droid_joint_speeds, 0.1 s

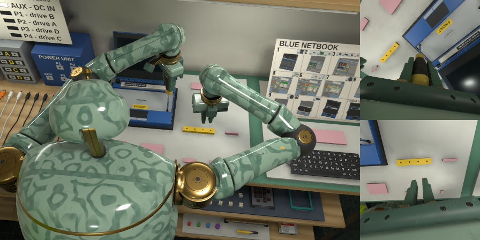R joints 113 66 -79 130 147 -126 100, 411 -271 973, 5 1 -100, 17 -99 0, 13. L joints 113 -19 -69 49 139 -141 -113, 516 -130 1019, 0 1 -100, 84 55 0, 29. Torso joints 207. Base. Camera -251 -205 1842, 60 2 -80, 8 -100 3

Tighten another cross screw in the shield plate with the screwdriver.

[-0.02, 0.01, 0.00, 0.00, -0.02, 0.01, -0.01, 0.88, -0.07, -0.01, 0.10, 0.02, -0.05, -0.07, -0.76, 1.00, 0.004, 0.000, 0.000, 0.00]
